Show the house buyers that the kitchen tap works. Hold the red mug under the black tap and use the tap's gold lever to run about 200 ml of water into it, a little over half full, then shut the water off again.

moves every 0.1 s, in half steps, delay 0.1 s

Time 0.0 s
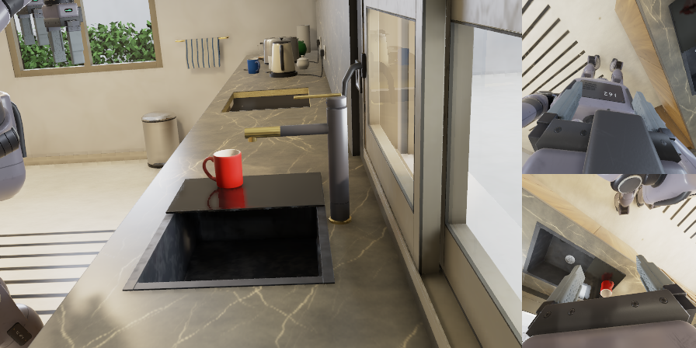C518 R385532592500600500434500575094e355512535 L341525658500600500567500426094e283504683

hold
R510504496501508496500
R522512488504520487500e511518480
R537520481506532479500e524534465
R549528477509540472500e521540460
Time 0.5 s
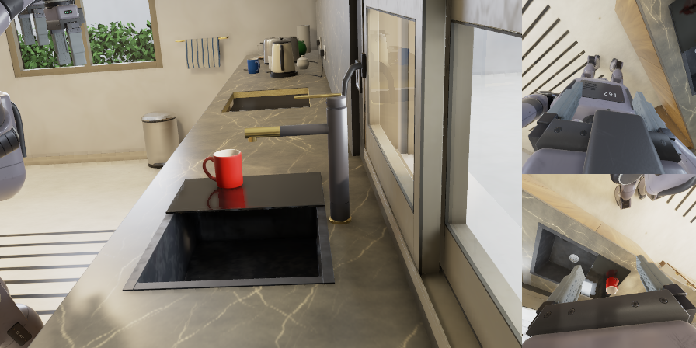C518 R388534590507600502441502581094e356513534 L341525658500600500567500426094e283504683

R554532474513544469500
R557532476517544469500
R557534476521544470500e481534459
R559536477523542472500e481538459
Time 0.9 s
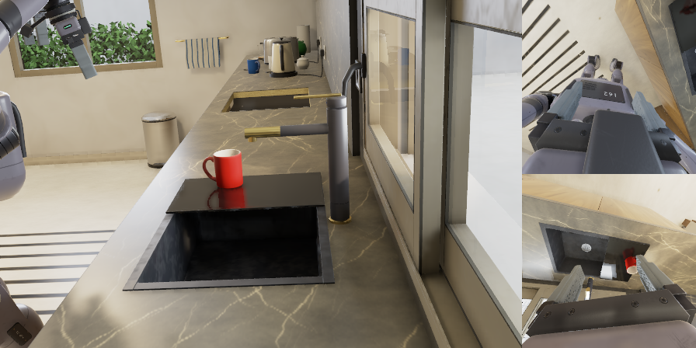C518 R400541585530595506471503596094e358522525 L341525658500600500567500426094e283504683

R557538480528540473500e490550457
R558542482532538474500e499560458
R558544484536536475500e501568457
R557544488541534479500e499572460
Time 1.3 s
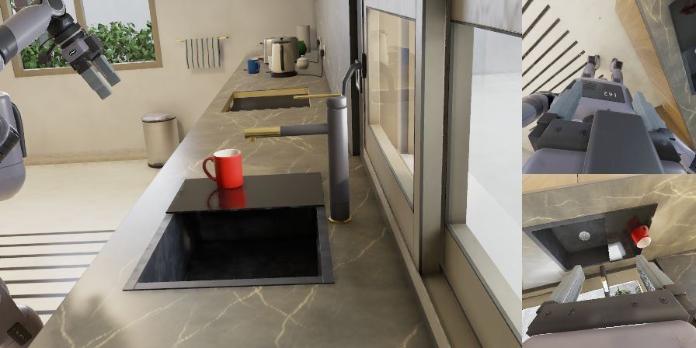C518 R412550580551585514500484599094e355532515 L341525658500600500567500426094e283504683

R554546493544530482500e494572465
R552548497546526486500e484566468
R549550504549524489500
R546550508552522495500
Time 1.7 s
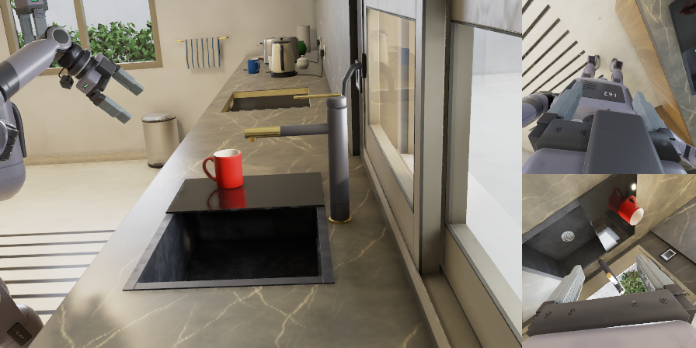C518 R424560579566570528515451586094e354548508 L341525658500600500567500426094e283504683

R543550513553520501500
R539548515554518505500
R536546520554516509500
R532544523553516511500
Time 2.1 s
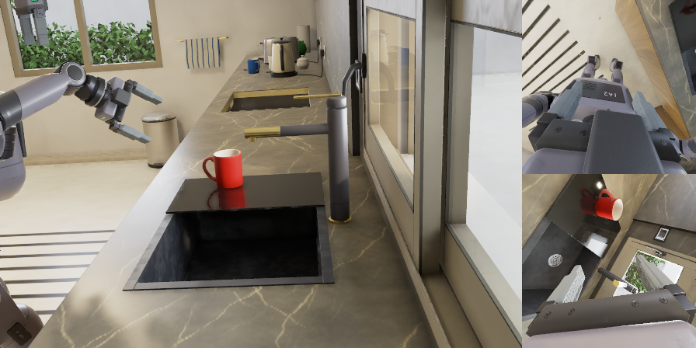C518 R433570583570556544526422557094e350556504 L341525658500600500567500426094e283504683

R530542529551518515500
R528540532550518520500
R526538534549518522500
R523536537547520524500
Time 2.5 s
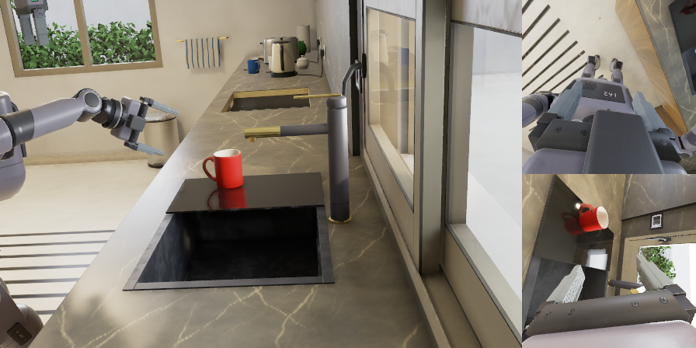C518 R439580589570546555542411520094e353559504 L341525658500600500567500426094e283504683

R521534539545522527500
R521532541544522529500
R520528543542526531500
R518528544540528532500
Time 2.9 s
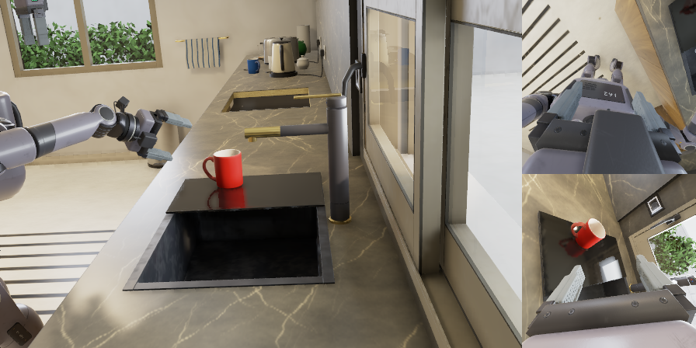C518 R444587598570541558559421484094e363565506 L341525658500600500567500426094e283504683

R518526546538530532500
R516524546536532532500
R517522548534536533500
R515520548530538531500
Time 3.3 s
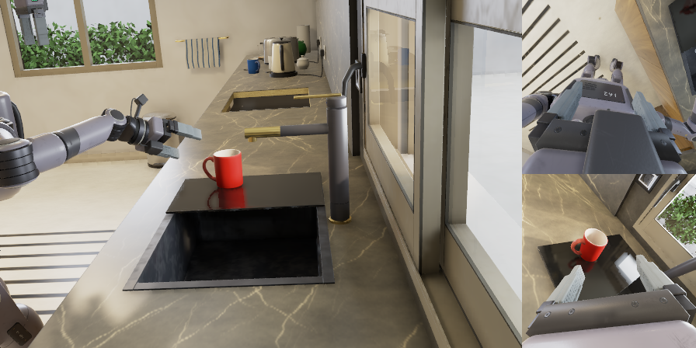C518 R448592608573543553568446450094e375570512 L341525658500600500567500426094e283504683

R515518550528538532500
R513518551526540530500
R513514551524542530500
R511512551523544528500
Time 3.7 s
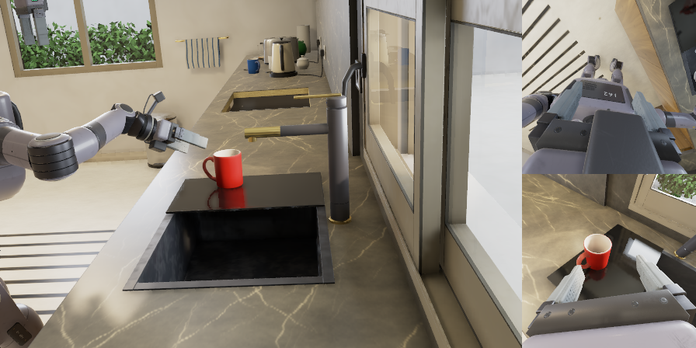C518 R451596619576550540558473423094e391571525 L341525658500600500567500426094e283504683

R511512551521546527500
R511512551517546526500e555496596
R508506543514540520500e543494586
R504502534511532514500e528496568
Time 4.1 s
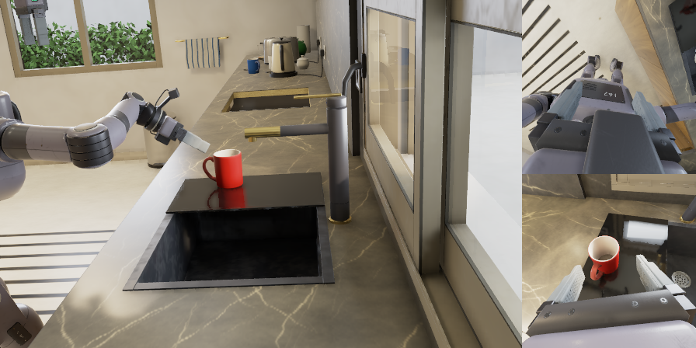C518 R454598630576561522532495405094e404572544 L341525658500600500567500425094e283504683

R501504520506520509500e516500544
R501500508503508504500e503496518
hold
hold
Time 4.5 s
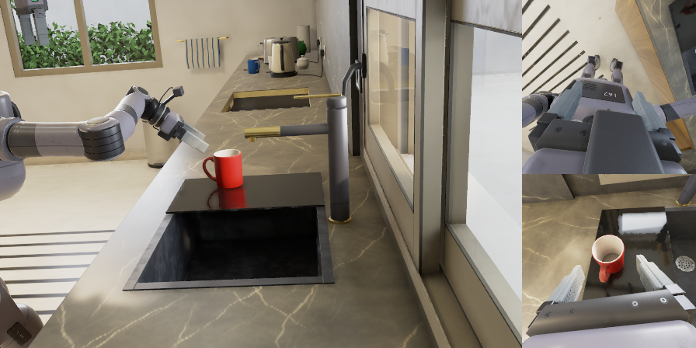C518 R454599634575564515520500402094e408571554 L341525658500600500567500426094e283504683

R504504501
R517514503
R530528507
R544540510
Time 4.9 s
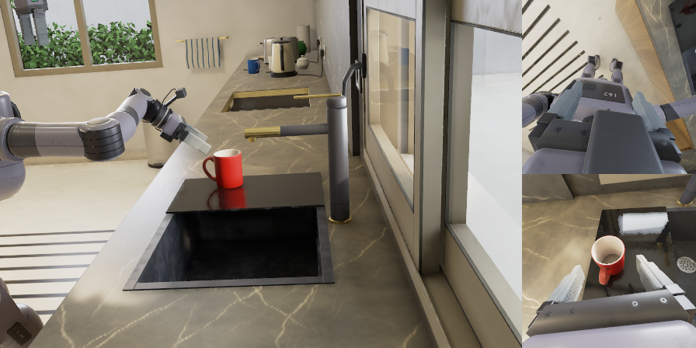C518 R456601634575564515520500402094e408571554 L341525658500600500567500426094e283504683

R555550513
R559552512
R555552513500500500500
R544542510
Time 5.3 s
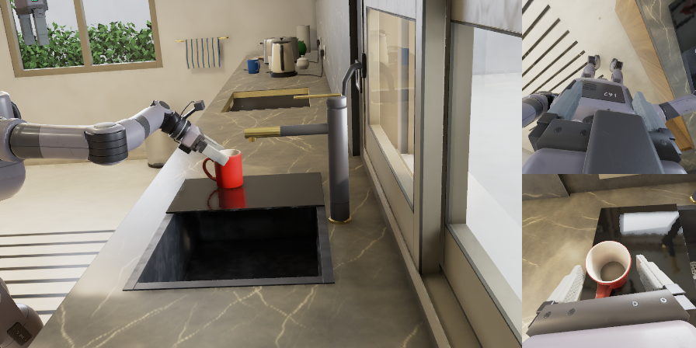C518 R468611637575564515520500402094e409575558 L341525658500600500567500426094e283504683

R532528509
R517514503
hold
hold
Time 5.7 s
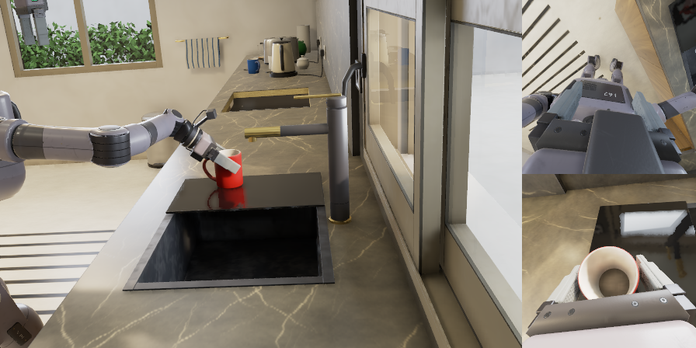C518 R474617638575564515520500402094e410577561 L341525658500600500567500426094e283504683

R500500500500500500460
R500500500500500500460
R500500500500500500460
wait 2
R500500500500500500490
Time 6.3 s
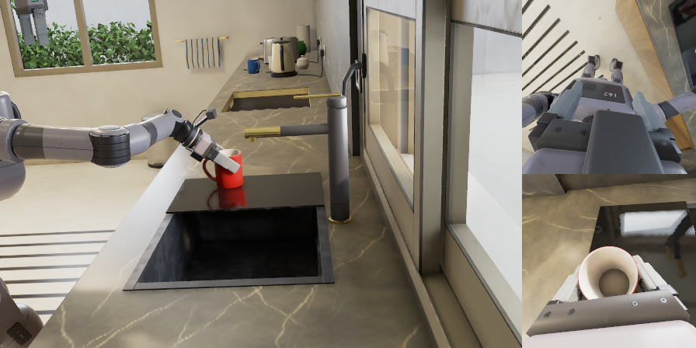C518 R474617638575564515520500402083e410577561 L341525658500600500567500426094e283504683

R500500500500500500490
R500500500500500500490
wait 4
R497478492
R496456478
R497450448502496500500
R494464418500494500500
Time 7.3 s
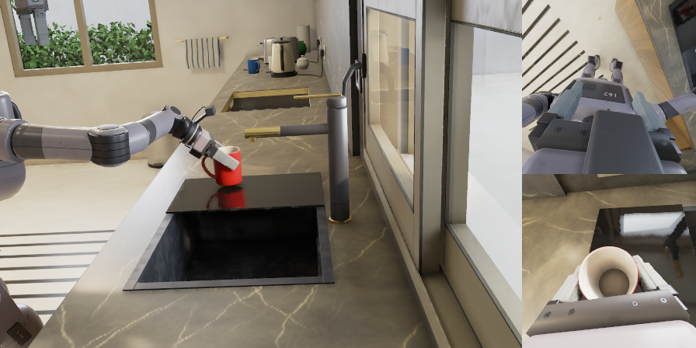C518 R473612636575564515520500402084e409576559 L341525658500600500567500426094e283504683

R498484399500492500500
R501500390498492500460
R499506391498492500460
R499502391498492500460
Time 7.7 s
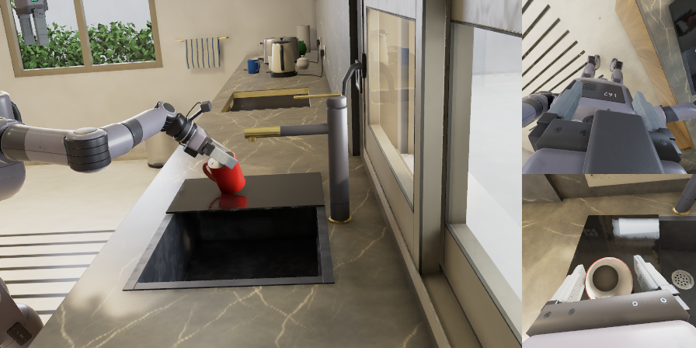C518 R473607616574564520526501403086e402573540 L341525658500600500567500426094e283504683

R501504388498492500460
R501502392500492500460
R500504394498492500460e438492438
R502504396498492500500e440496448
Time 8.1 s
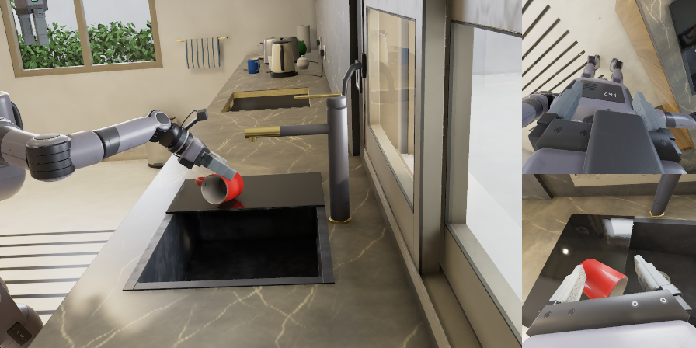C518 R472608593573564524531500405088e388571522 L341525658500600500567500426094e283504683

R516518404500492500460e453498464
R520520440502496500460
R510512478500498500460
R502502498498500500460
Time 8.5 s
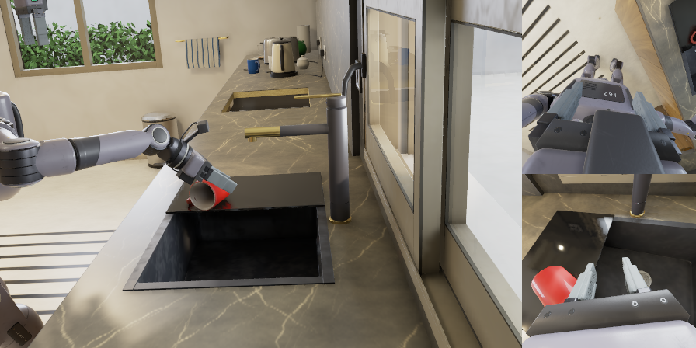C518 R475611574572564528536500407048e378570514 L341525658500600500567500426094e283504683

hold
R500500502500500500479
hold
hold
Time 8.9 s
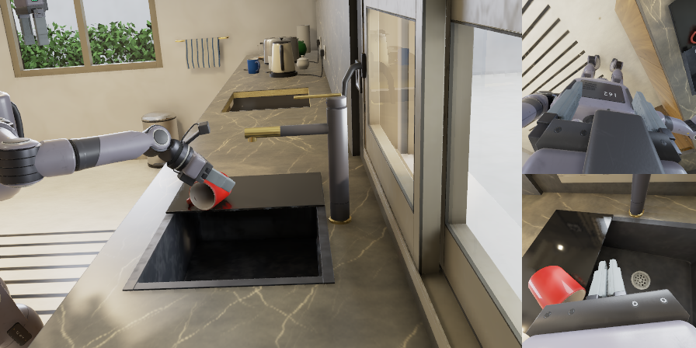C518 R475611573572564528536500407006e378570514 L341525658500600500567500426094e283504683

R494498503510508508540
R487496504518516519540
R483496507525524526540
R481496507528530532540
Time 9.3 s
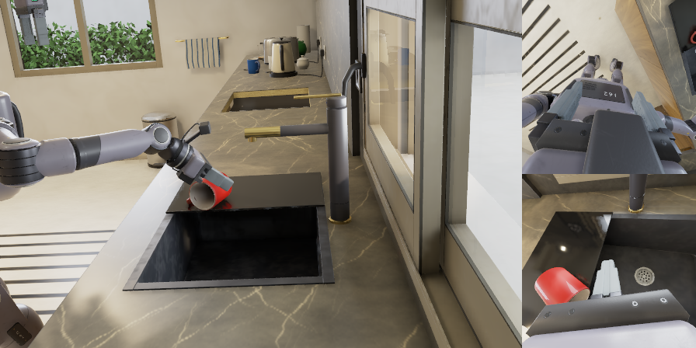C518 R474611574569567528530508405010e379570514 L341525658500600500567500426094e283504683

R479496508531532535540
R481496509529532538540
R483498507527534538516
R485498507527534538500
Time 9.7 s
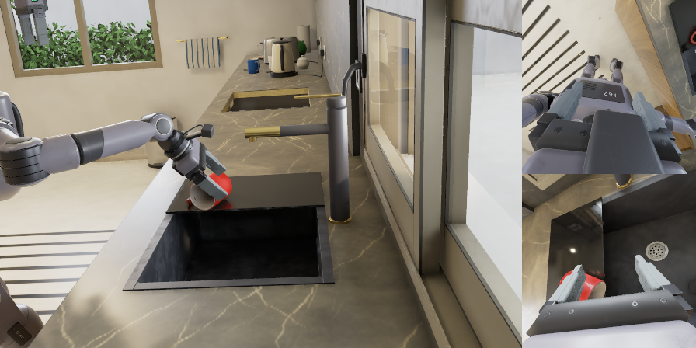C518 R469610576557577529503533406090e381570516 L341525658500600500567500426094e283504683

R485498507525536538500
R487498506523536537500
R489498506523536537500
R489500506525536536500
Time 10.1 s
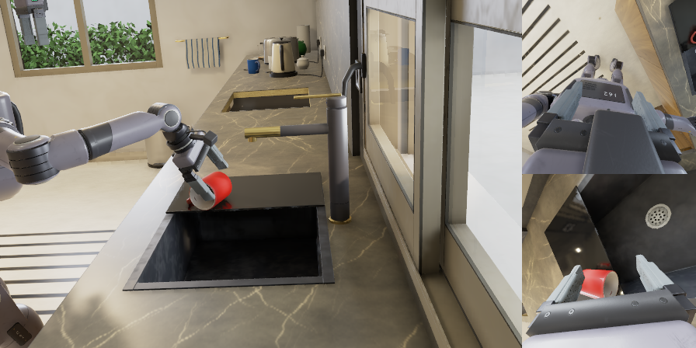C518 R466609577542585531467546418094e384570518 L341525658500600500567500426094e283504683

R489500506523536537500
R489500506523536537500
R491498508523538537500
R493498505520538535500
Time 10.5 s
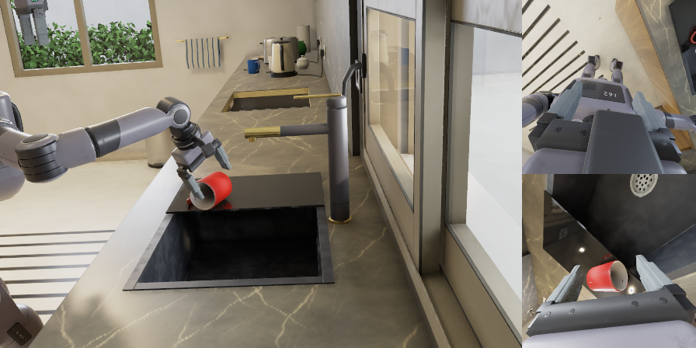C518 R464609578527589537434545440094e387571521 L341525658500600500567500426094e283504683

R493500507520538535500
R493500507520540535500
R493500507520540535500
R494498509522540535500
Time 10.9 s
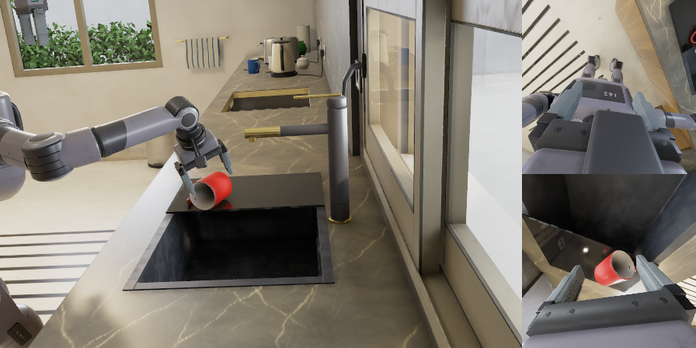C518 R462609580516588545410531471094e389571523 L341525658500600500567500426094e283504683

R494498509522540535500
R494498509522540533500
R494500511522540533500
R492500514524540532500
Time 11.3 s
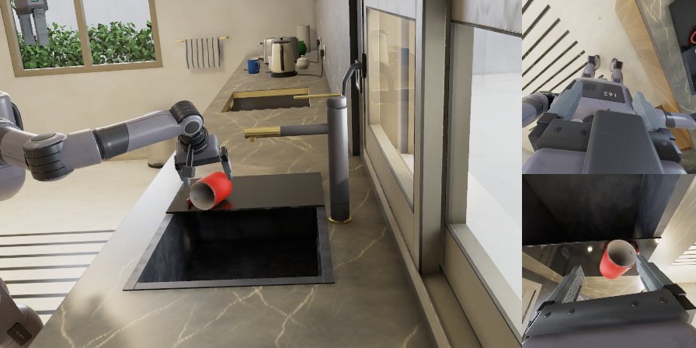C518 R461609582509583556400509503094e389571523 L341525658500600500567500426094e283504683

R491498516524540530500
R489496518525538528500
R487496519522530522500
R488498514519520515500
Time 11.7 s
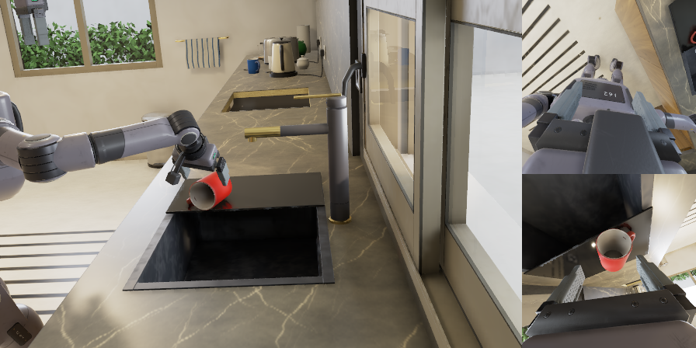C518 R459608585510573567407483532094e387571521 L341525658500600500567500426094e283504683

R494498509509510506500
hold
hold
hold
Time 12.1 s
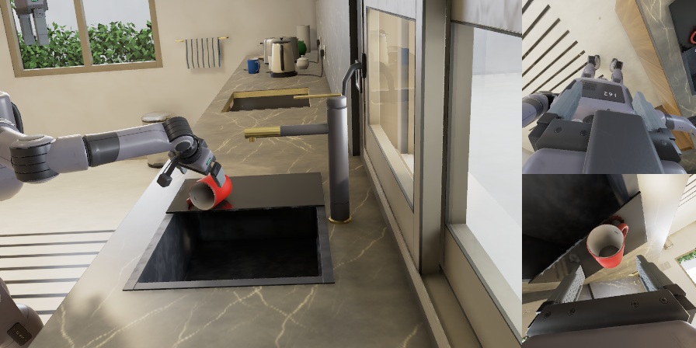C518 R457608587512569572412474539094e385570519 L341525658500600500567500426094e283504683

R502514512
R505528528
R507540539
R508546545
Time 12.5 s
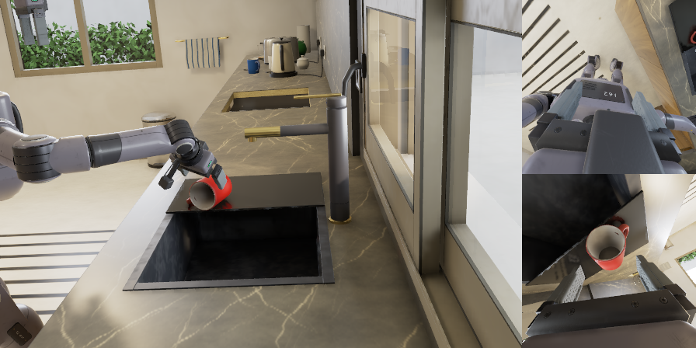C518 R458611590512569572412474539094e386571520 L341525658500600500567500426094e283504683

R508548547
R508546545
R507538537
R505526528
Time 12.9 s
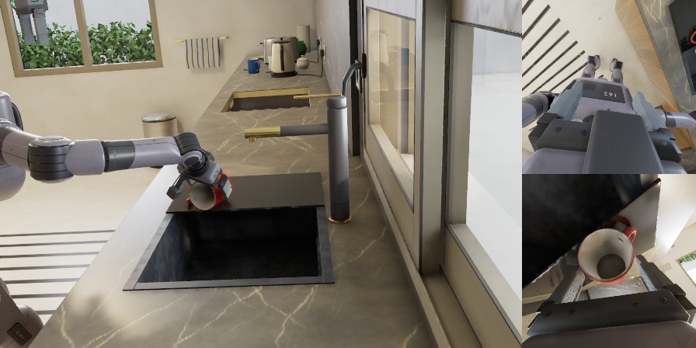C518 R459621600511569572411474539094e391573525 L341525658500600500567500426094e283504683

R502514514
R501504504
hold
R500498500502500500460
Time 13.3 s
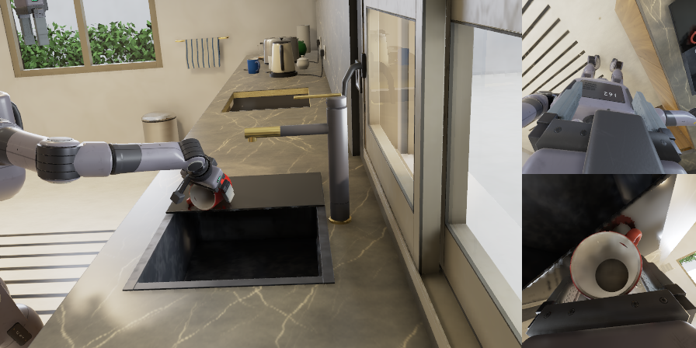C518 R460625604512569572411474539094e393574527 L341525658500600500567500426094e283504683

R500498500502500500460
R500500500500500500460
hold
hold
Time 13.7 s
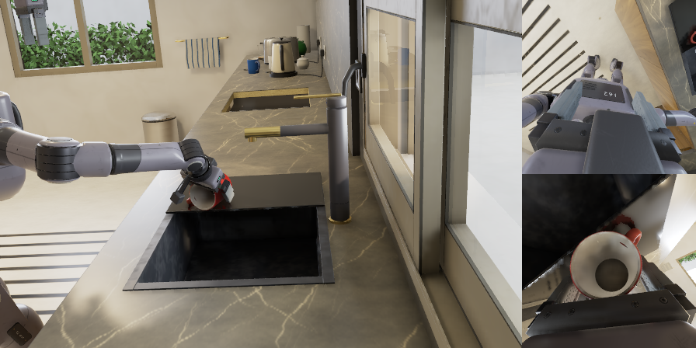C518 R460624604512568572411474539083e393574527 L341525658500600500567500426094e283504683

R500500500500500500490
R500500500500500500490
R500500500500500500490
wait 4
R500486500
R500470500
R500456500
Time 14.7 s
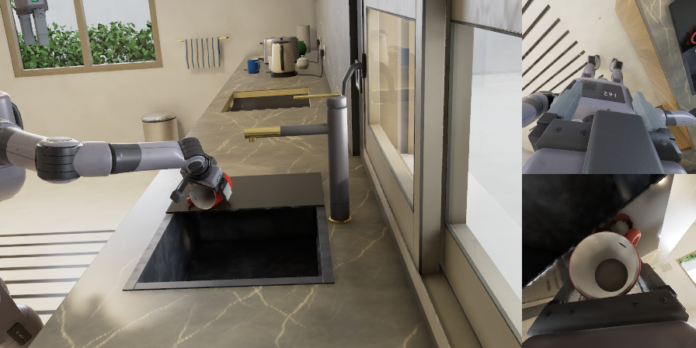C518 R460623604512568572411474539081e393574527 L341525658500600500567500426094e283504683

R500454498500498498500
R503468485493488493500
R507484470485478486500
R513492457478468479500
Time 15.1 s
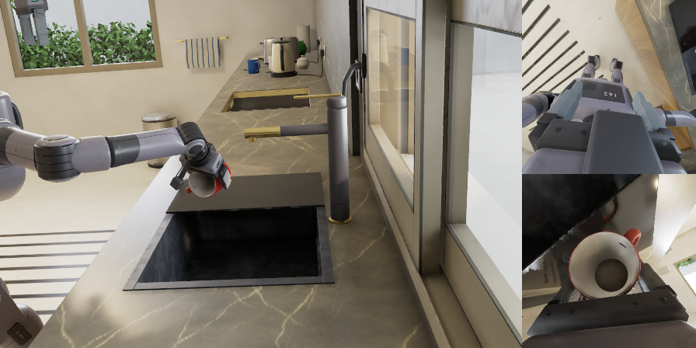C518 R461615602510571570408479534081e393573526 L341525658500600500567500426094e283504683

R514492451473460474500
R515492449470458471500
R515492447472458470500
R515496449472458470500
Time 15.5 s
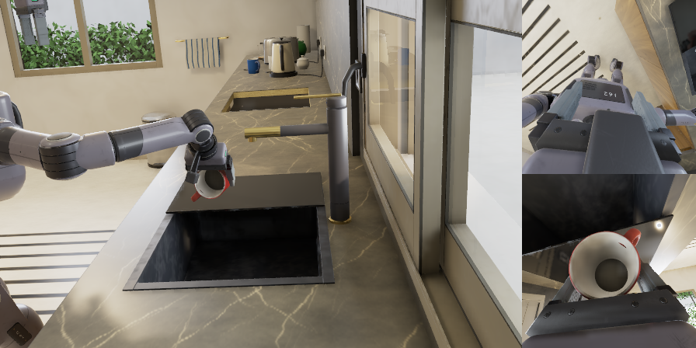C518 R464614591506582556400502508081e395573529 L341525658500600500567500426094e283504683

R516498451472458468500
R517500456472458466500
R515502461472458466500
R513504467474460466500
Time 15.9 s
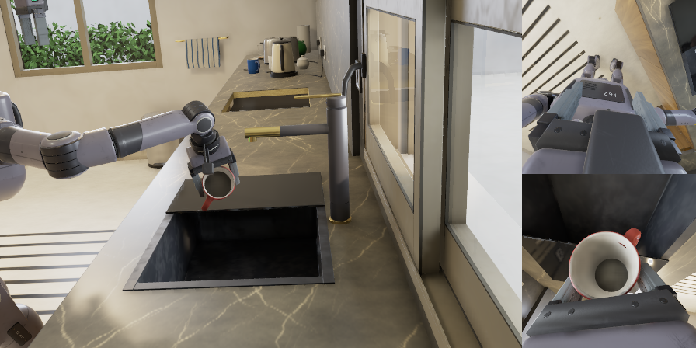C518 R467614581511591540407523473081e395572530 L341525658500600500567500426094e283504683

R511504472474460466500
R512504478474460466500
R511504482474460466500
R510504486474460466500
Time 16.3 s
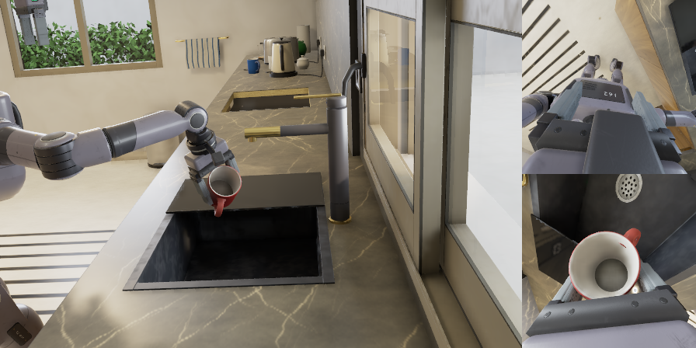C518 R470615575524593527428536441081e393572527 L341525658500600500567500426094e283504683

R510502488474460468500
R510500490472460468500
R510498490472458466500
R510496490474458466500
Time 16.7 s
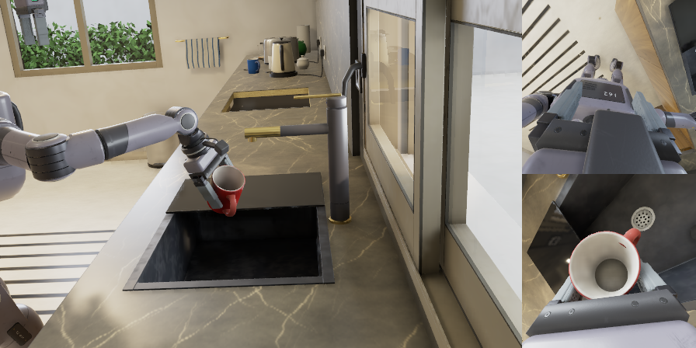C518 R472616573540590517459535416081e390571524 L341525658500600500567500426094e283504683

R510494490474458468500
R511494492474458468500
R511494492474458468500
R509492492474460470500
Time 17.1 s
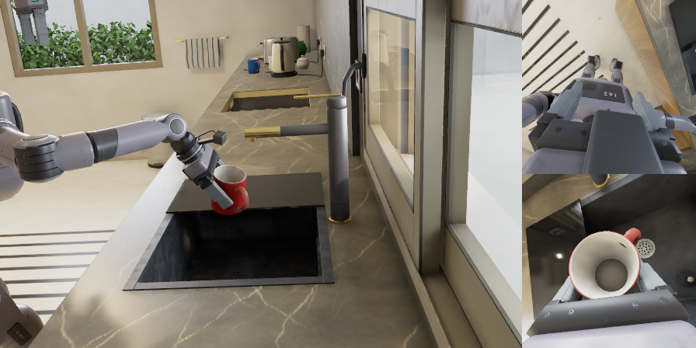C518 R475615571556581516496522402081e386570520 L341525658500600500567500426094e283504683

R509490492475462472500
R507490493479468475500e485502484
R508496497487476482500
R516510497492486491500
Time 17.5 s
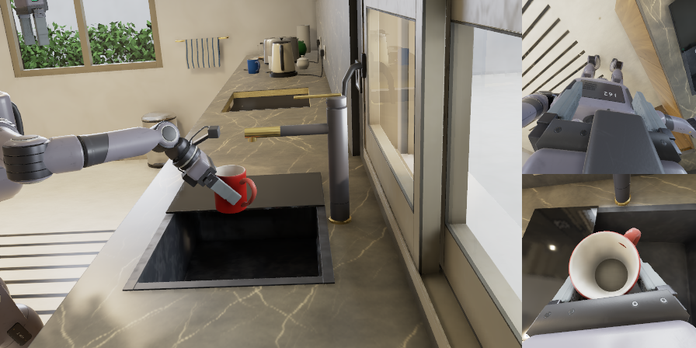C518 R477614569567572519525503403081e382570517 L341525658500600500567500426094e283504683

R524528500497496496500
R537548502
R545562500
R549564502
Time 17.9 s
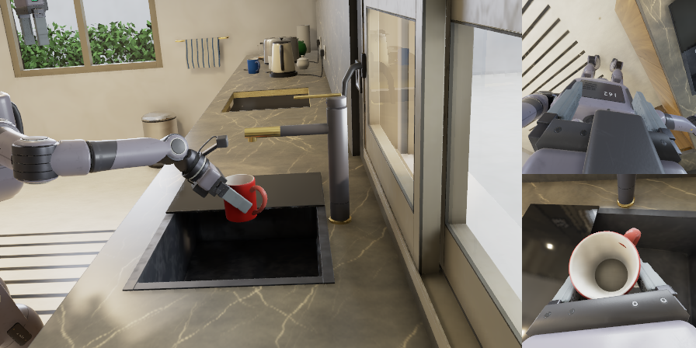C518 R483622569568571520529500404081e384571519 L341525658500600500567500426094e283504683

R547560502
R537548502
R526534499
R514516498
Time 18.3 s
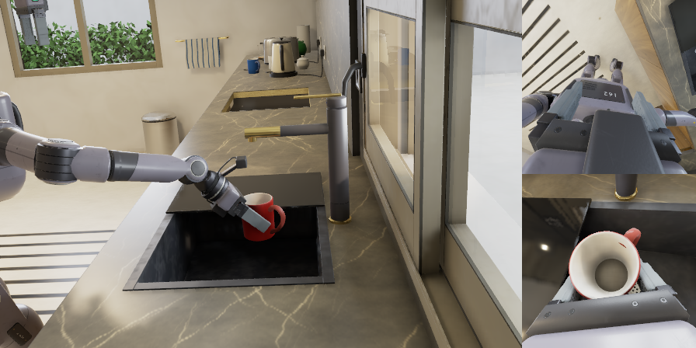C518 R492634569568571520529500404081e392574526 L341525658500600500567500426094e283504683

hold
R498496500
hold
R500500500
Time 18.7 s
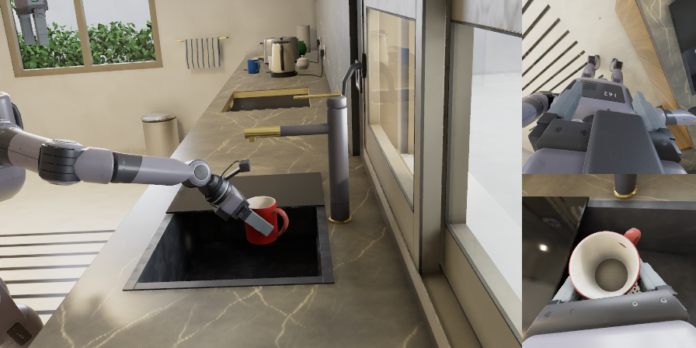C518 R493635569568571520529500404081e394575528 L341525658500600500567500426094e283504683

R500516498
R498534498
R498552498
R498564498
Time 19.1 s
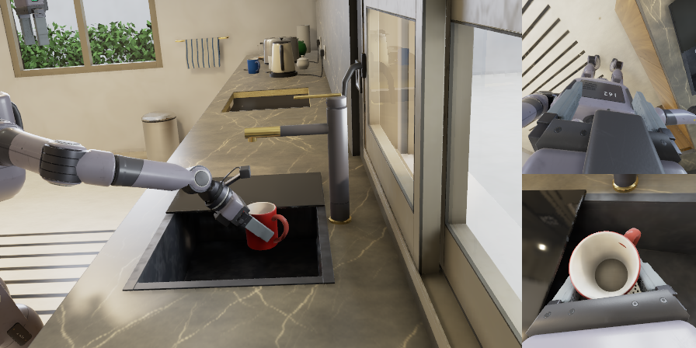C518 R493640569568571520529500404081e394576529 L341525658500600500567500426094e283504683

R497574496
R497578496498500500500
R497580494
R497576496e518528533
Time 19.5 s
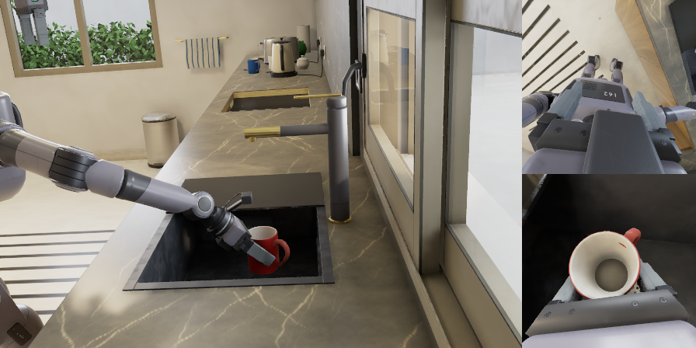C518 R493657569568571520529500404081e397581533 L341525658500600500567500426094e283504683

R497566496
R500552498
R497540494
R501526496500502502513
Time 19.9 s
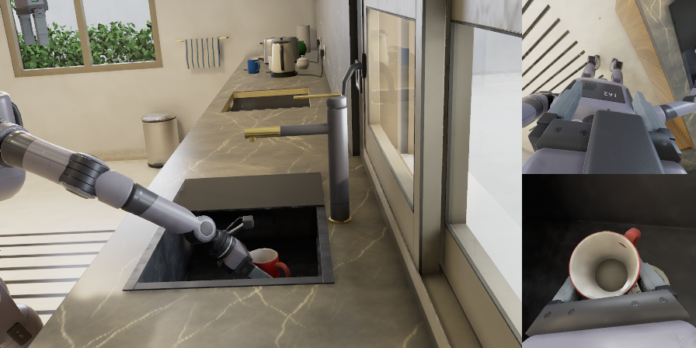C518 R492671568567571520529499404081e400587540 L341525658500600500567500426094e283504683

R502512498
hold
hold
hold
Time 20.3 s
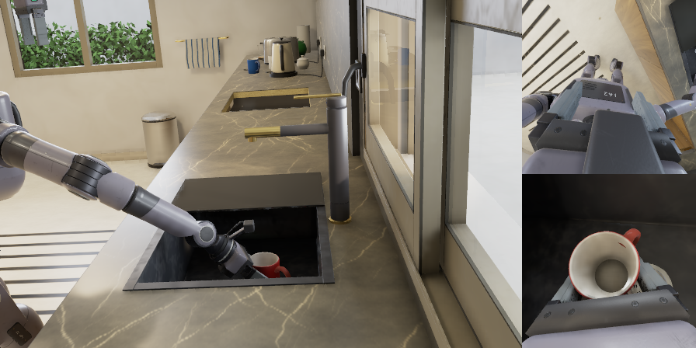C518 R492673568567571520528500404094e401589542 L341525658500600500567500426094e283504683

hold
R498498500
hold
hold
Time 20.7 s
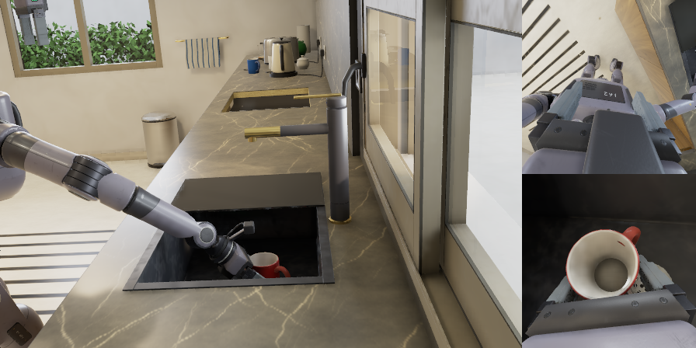C518 R492673568567571520528500404094e401589542 L341525658500600500567500426094e283504683

R498474500500500498500
R494444499501498496500
R492416499503500493500
R490398500503500491500
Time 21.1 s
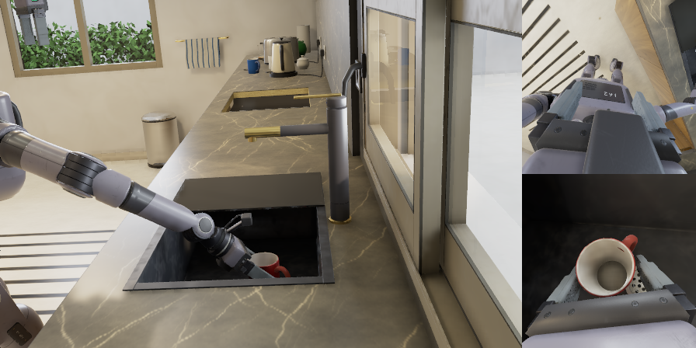C518 R491666567568570520529500404094e399586538 L341525658500600500567500426094e283504683

R490388502502502489500
R488386502502506489500
R486388502502508487500
R488388502502508487500
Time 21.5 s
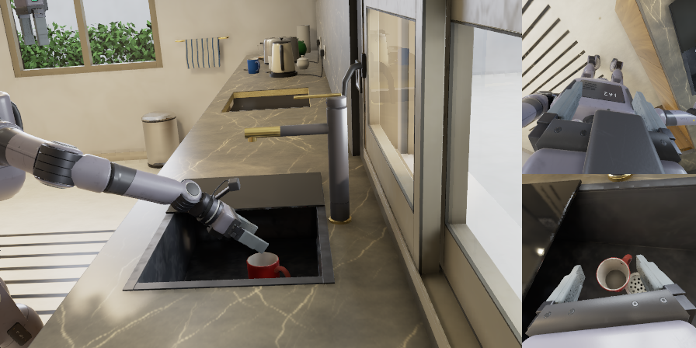C518 R489642568574564519525499403094e392576526 L341525658500600500567500426094e283504683

R488388502502508487500
R488388502502508487500
R490388502502510487500
R494388503502510487500
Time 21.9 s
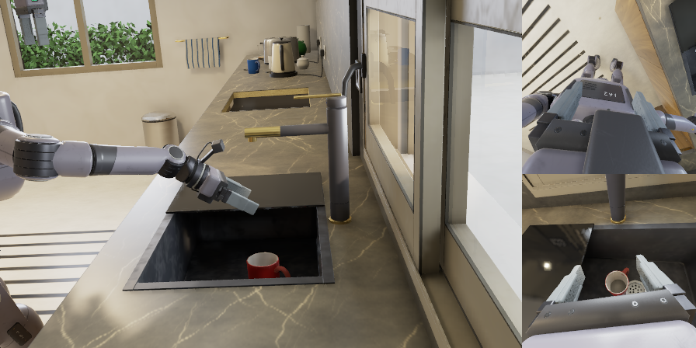C518 R486617568581556515519498402094e385570519 L341525658500600500567500426094e283504683

R498386502502510486500e488498488
R498386502501510484500e493504493
R500386500501510484500
R502386500502510486500
